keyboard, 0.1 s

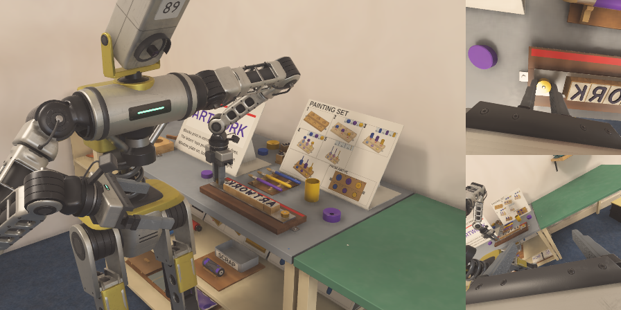R -151 438 842, 76 38 53, 50 18 -85, 110. L -51 738 1611, -1 100 0, 55 1 -84, 25. Base. Camera 1579, 0 37 93, 100 0 0

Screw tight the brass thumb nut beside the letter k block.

L> z19
